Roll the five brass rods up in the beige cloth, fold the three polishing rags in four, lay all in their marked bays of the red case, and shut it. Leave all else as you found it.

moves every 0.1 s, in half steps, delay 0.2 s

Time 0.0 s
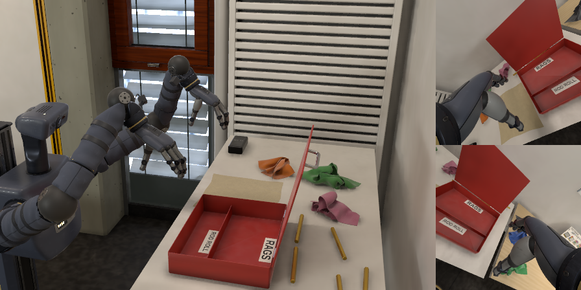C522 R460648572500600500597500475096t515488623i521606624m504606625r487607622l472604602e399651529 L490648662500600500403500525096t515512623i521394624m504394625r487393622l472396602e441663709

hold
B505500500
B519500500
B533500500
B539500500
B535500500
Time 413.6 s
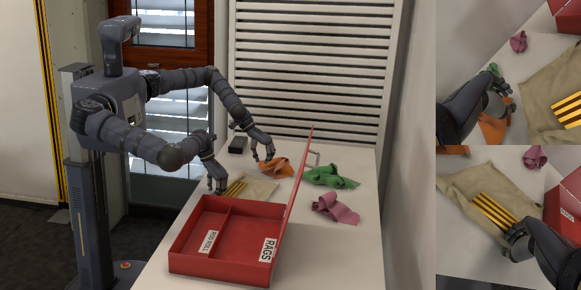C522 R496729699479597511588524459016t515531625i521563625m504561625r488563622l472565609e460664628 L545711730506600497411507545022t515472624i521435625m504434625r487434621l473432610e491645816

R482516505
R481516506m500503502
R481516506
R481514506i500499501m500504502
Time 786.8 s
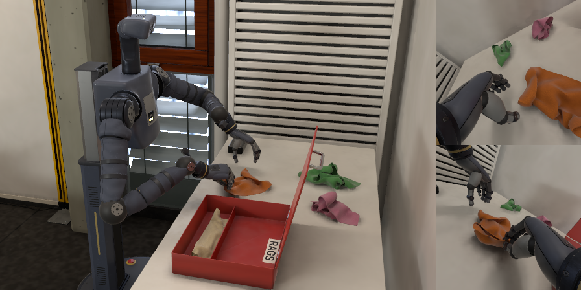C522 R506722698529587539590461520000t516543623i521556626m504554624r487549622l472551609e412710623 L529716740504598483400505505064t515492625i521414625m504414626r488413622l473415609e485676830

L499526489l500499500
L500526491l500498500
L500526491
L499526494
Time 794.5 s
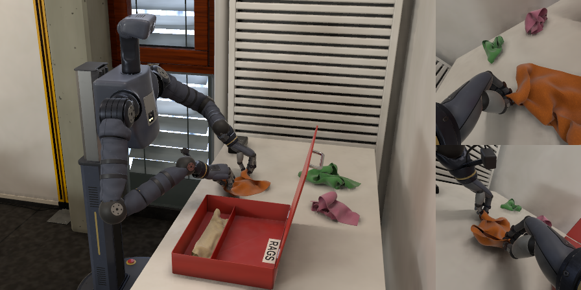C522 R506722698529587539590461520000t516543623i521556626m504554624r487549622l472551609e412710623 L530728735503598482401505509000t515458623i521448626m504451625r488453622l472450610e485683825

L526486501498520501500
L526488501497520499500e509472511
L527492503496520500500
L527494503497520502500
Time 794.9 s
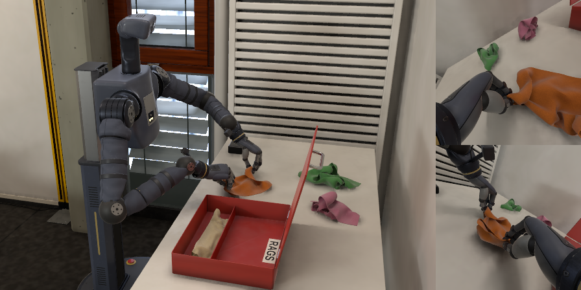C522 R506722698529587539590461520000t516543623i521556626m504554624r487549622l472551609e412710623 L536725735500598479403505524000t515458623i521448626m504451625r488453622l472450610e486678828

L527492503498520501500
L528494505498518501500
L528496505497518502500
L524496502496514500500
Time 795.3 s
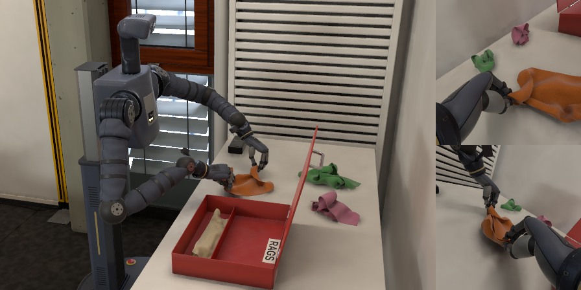C522 R506722698529587539590461520000t516543623i521556626m504554624r487549622l472551609e412710623 L542723736496597478408505538000t515458623i521448626m504451625r488453622l472450610e488673830

L517498502497510499500
hold
L503498501500502500500
hold
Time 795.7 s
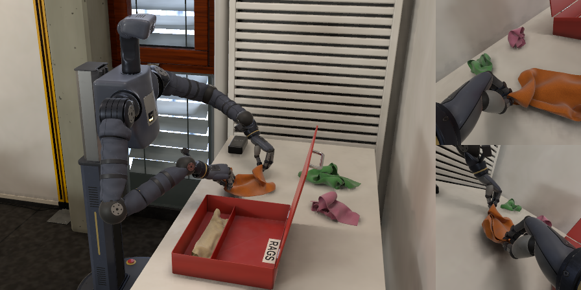C522 R506722698529587539590461520000t516543623i521556626m504554624r487549622l472551609e412710623 L546723736493597476412505547000t515457623i521448626m504451625r488453622l472450610e489670830

L500500500
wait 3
L503500501
L506500506500502500500
L509498508500506500500
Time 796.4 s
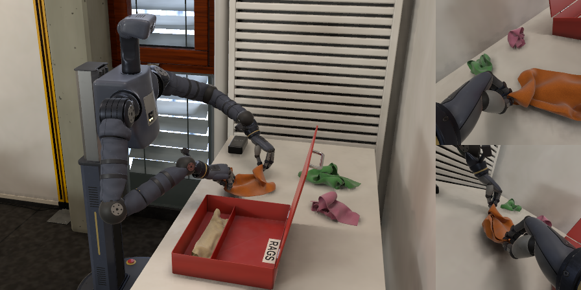C522 R506722698529587539590461520000t516543623i521556626m504554624r487549622l472551609e412710623 L546723736493597476412505547000t515457623i521448626m504451625r488453622l472450610e489670830

L511498512500506500500
L513500511500506500500
L513500511500506500500
L509500508
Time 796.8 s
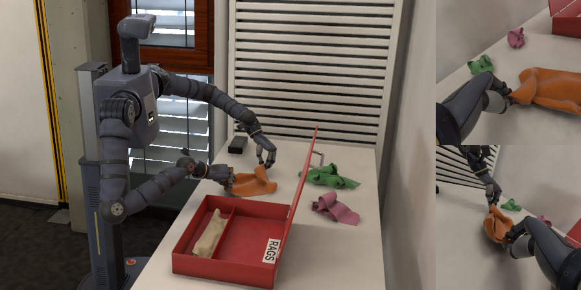C522 R506722698529587539590461520000t516543623i521556626m504554624r487549622l472551609e412710623 L548723738492597477414505551000t515457623i521448626m504451625r488453622l472450610e489669830

L507500508500502500500
L502500503500502500500
hold
L500500500
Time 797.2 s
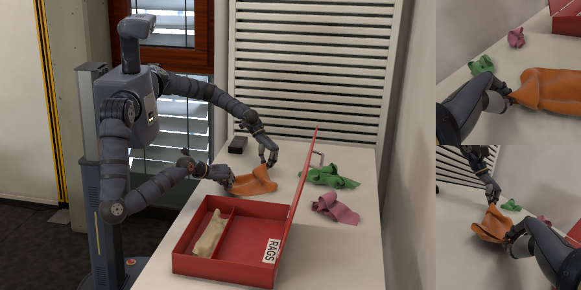C522 R506722698529587539590461520000t516543623i521556626m504554624r487549622l472551609e412710623 L550723740491597477415505553000t515457623i521448626m504451625r488453622l472450610e489668831

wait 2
L501500502
L505500504500502500500
L509500508
L510500510500504500500
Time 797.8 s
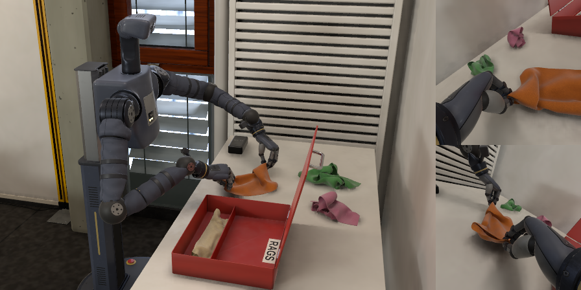C522 R506722698529587539590461520000t516543623i521556626m504554624r487549622l472551609e412710623 L551723740491597477416505553000t515457623i521448626m504451625r488453622l472450610e489668831

L510498510
L510498510500502500500
L509500508500502500500
L506500506
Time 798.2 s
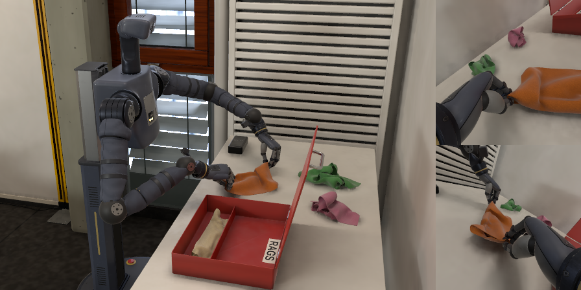C522 R506722698529587539590461520000t516543623i521556626m504554624r487549622l472551609e412710623 L553723743490597477417505555000t515457623i521448626m504451625r488453622l472450610e490667831

hold
hold
hold
hold
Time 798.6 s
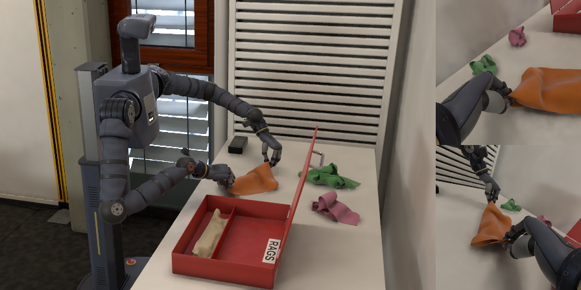C522 R506722698529587539590461520000t516543623i521556626m504554624r487549622l472551609e412710623 L554723744490597477417505556000t515457623i521448626m504451625r488453622l472450610e490667831

hold
L501500502500502500500
L504500502
L504500502500502500500
L504500502499504498500
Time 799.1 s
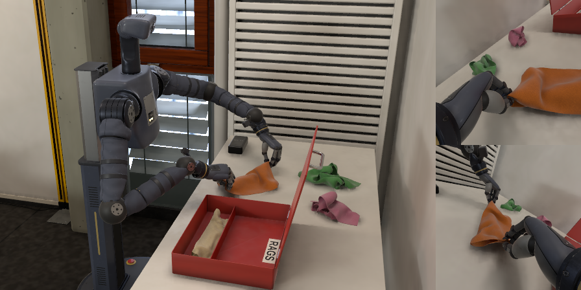C522 R506722698529587539590461520000t516543623i521556626m504554624r487549622l472551609e412710623 L554723744490597477418505556000t515457623i521448626m504451625r488453622l472450610e490667831

L505502504
L505502504500502500500
L505502504
L502500503500502500500
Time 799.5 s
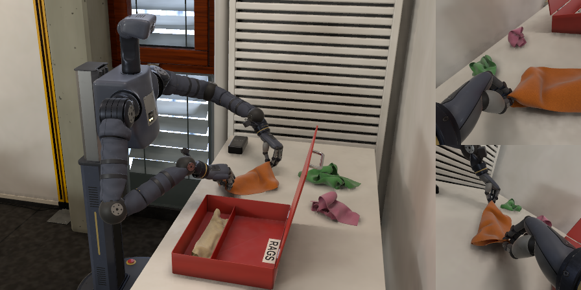C522 R506722698529587539590461520000t516543623i521556626m504554624r487549622l472551609e412710623 L555723744490597477419505558000t515457623i521448626m504451625r488453622l472450610e490667831

hold
hold
hold
hold
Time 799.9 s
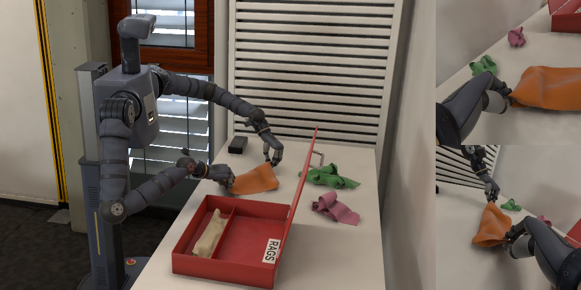C522 R506722698529587539590461520000t516543623i521556626m504554624r487549622l472551609e412710623 L556723745490597477419505559000t515457623i521448626m504451625r488453622l472450610e490667831

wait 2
L504500502
L505500504
L505500504
L506500506
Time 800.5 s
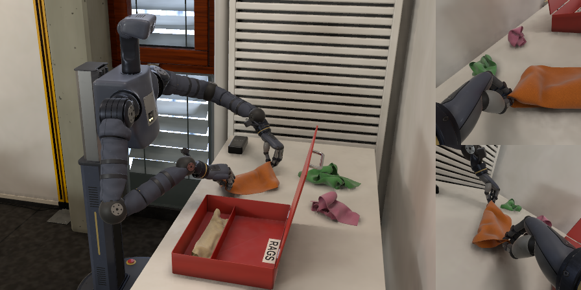C522 R506722698529587539590461520000t516543623i521556626m504554624r487549622l472551609e412710623 L556723745490597477419505559000t515457623i521448626m504451625r488453622l472450610e490667831

L506498506
L506498506
hold
hold
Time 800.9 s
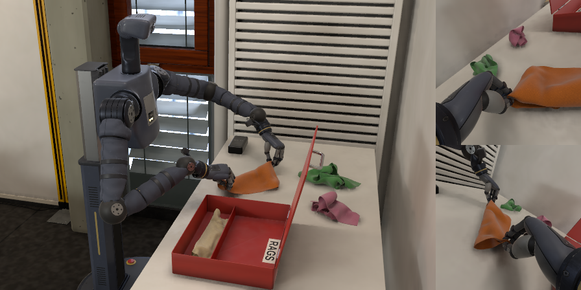C522 R506722698529587539590461520000t516543623i522556626m504554624r487549622l472551609e412710623 L557723746490597477419505559000t515457623i521448626m504451625r488453622l472450610e490667831

hold
hold
hold
hold
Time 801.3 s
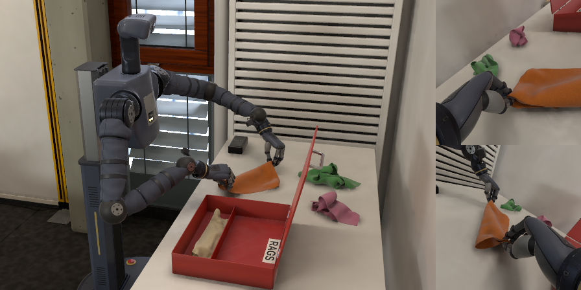C522 R507722698529587539590461520000t516543623i522556626m504554624r487549622l472551609e412710623 L557723746489597477419505559000t515457623i522448626m504451625r488453622l472450610e490667831

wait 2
R499498498 L500498500
R501488495500500504500 L498488501501500497500
R506476490500500509500 L497476502497500495500
R513462486499502514500 L493464504496498493500
R518454483498502520500 L491454505495496491500
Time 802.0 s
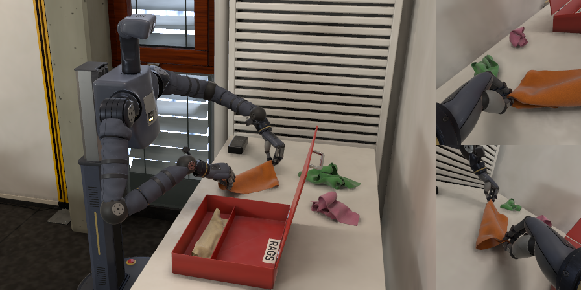C522 R507720697527588539591463520000t516543623i522556626m504554624r487549622l472551609e413709622 L557722746491597477419506559000t515457623i522448626m504451625r488453622l472450610e490666831

R520450482499502522500 L492448507492496491500
R521448481499502519500 L491448508492498491500e483476526
R521448484501504511500 L488448507493498488500
R521450484504508502500e534494503 L488450507494496485500
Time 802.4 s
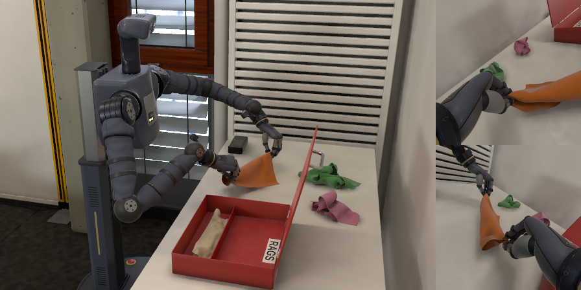C522 R510710694515591538595476518000t516543623i522556626m504554624r487549622l472551609e425706619 L555712747497596472419514557000t515457623i522448626m504451625r488453622l472450610e487664836

R522452485504512500500 L488450507494494485500
R524452486505512497500 L488450507494494485500
R526454485506512494500 L488450507494494485500
R528454484507512496500 L488452507493494483500
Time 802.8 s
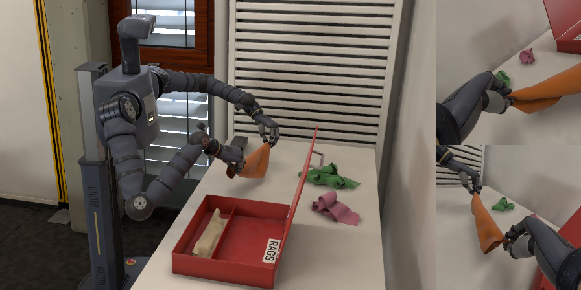C522 R515700690516590540597478511000t516543623i522556626m504554624r487549622l472551609e434704620 L553701748509594468419526553000t515457623i522448626m504451625r488453622l472450610e482660841

R528454484505512497500 L489452509493496483500
R527456487505512497500 L489454509494496485500
R525466491505510497500e524498514 L491462508496496489500
R519476494502508496500 L492474507498496492500
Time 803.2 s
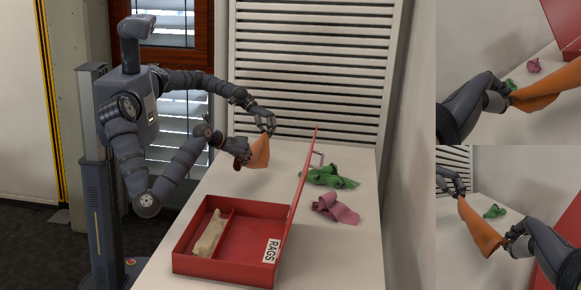C522 R522689687522588542597475501000t516543623i522556626m504554624r487549622l472551609e440702620 L551690750521591463421538548000t515457623i522448626m504451625r488453622l472450610e477657846

R510488497
R502496499500502500500 L498496501499500498500
hold
hold
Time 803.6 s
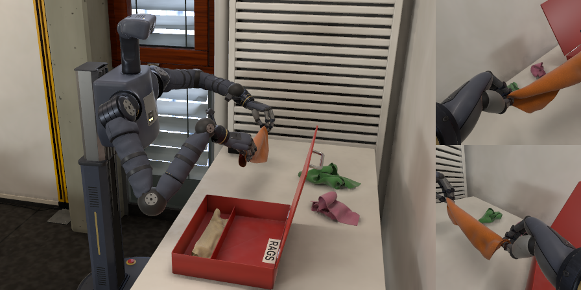C522 R525685686526587543596473496000t516543623i522556626m504554624r487549622l472551609e444701622 L550685751527589462422543545000t515457623i522448626m504451625r488453622l472450610e474656848

hold
R499500498
hold
hold
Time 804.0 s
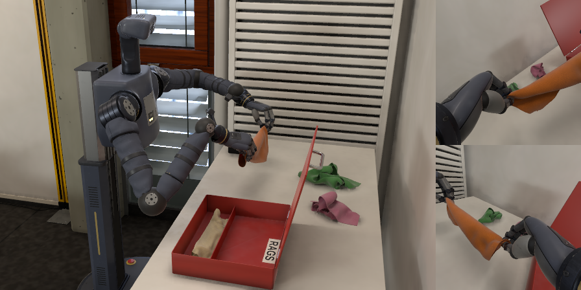C522 R525685686526587543596474496000t516543623i522556626m504554624r487549622l472551609e445701622 L550685751527588462422543545000t515457623i522448626m504451625r488453622l472450610e474656848

hold
hold
hold
hold
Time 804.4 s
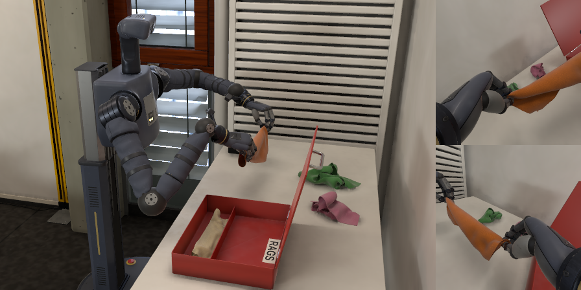C522 R525685686526587543596474496000t516543623i522556626m504554624r487549622l472551609e444701622 L550685751527588462422543545000t515457623i522448626m504451625r488453622l472450610e474656848

R495500499498500501500 L514500492502502503500
R488500500 L528502480505506509500
R484502500497500502500 L539504468508510514500
R479506500494502506500 L547506462509512516500
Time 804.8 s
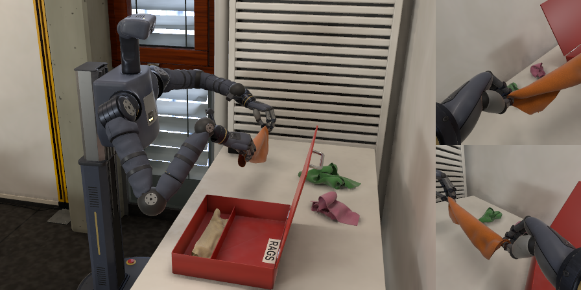C522 R524685686525587542596474496000t516543623i522556626m504554624r487549622l472551609e444701622 L552685750525589463422541547000t515457623i522448626m504451625r488453622l472450610e475656847

R479508503494502506500 L548508459510514517500
R478510506495502503500 L545510458510514517500e561494442
R477514508496502505500 L541512458508516514500
R477518513494504506500 L538516458506516510500
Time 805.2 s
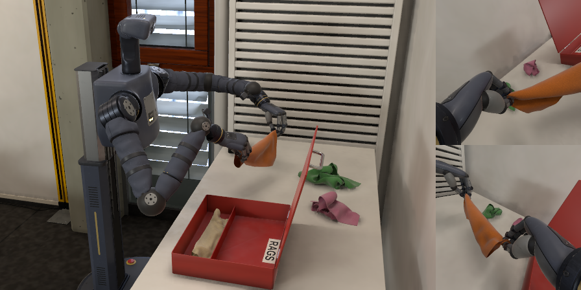C522 R520687687523589539597476496000t516543623i522556626m504554624r487549622l472551609e444701621 L561687741509594467422528557000t515457623i522448626m504451625r488453622l472450610e488657836

R479526519494506506500 L536524454508516509500
R480532525494506506500 L536530454507516508500
R482536529494506506500e501520530 L533534461505516509500
R483534531494506506500 L524536470505514509500
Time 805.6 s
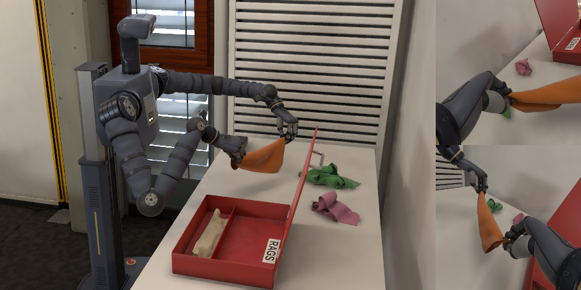C522 R515692690521592534598480493000t516543623i522556626m504554624r487549622l472551609e443702623 L569692732497596472429517568000t515457623i521448626m504451625r488453622l472450610e500658823

R482532533494506506500e509504511 L513534483506512506500
R481530536e529464470 L503532498505508504500
R481528536497502502500e555424439 L494532513503504501500
R480530534498502504500e572402440 L487534526501504502500
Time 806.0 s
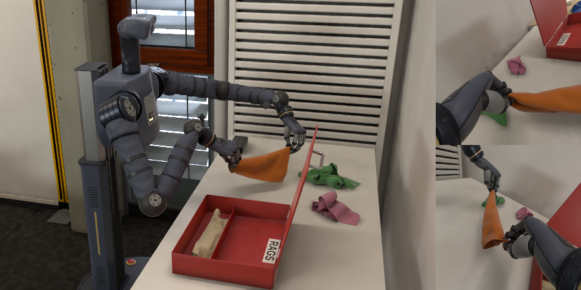C522 R511699697519594530598483490000t516543623i522556626m504554624r487549622l472551609e444705628 L573699726488597477435510575000t515457623i521448626m504451625r488453622l472450610e506660810

R480530534498502504500e578396460 L483534535
R480530537498500504500e579400485 L481534539503502501500
R481528536498500504500e573414507 L480532541
R482528533498502504500e566432522 L479530540501502502500
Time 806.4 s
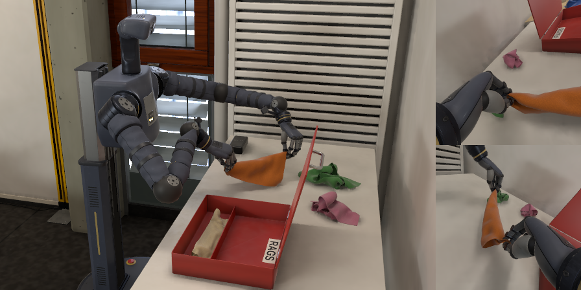C522 R507706705518595527598484489000t516543623i522556626m504554624r487549622l472551609e458687617 L570707732486597478437508577000t515457623i521448626m504451625r488453622l472450610e503663813

R481528532498502504500e557448532 L481528536501504502500
R485528530495500503500e548462535 L484526532
R485528527495500503500e541470539 L485526530503504501500
R483528523494500501500e536476539 L486524524
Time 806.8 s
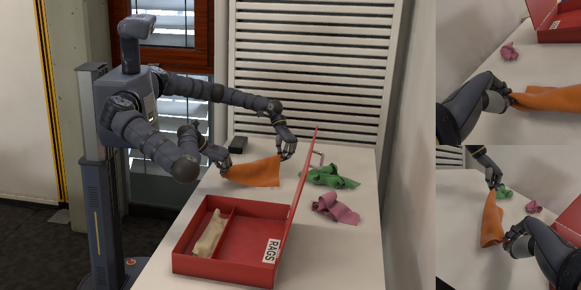C522 R503712712517595525598486488000t516543623i522556626m504554624r487549622l472551609e473671621 L566714740485597480439507579000t515457623i521448626m504451625r488453622l472450610e499666820

R486526520494500501500e529484539 L488522519501504502500
R488526516494498501500e523486533 L491518512501506502500
R494526510496498500500e523474533 L497516506
R499526503499500498500e525460527 L500516500
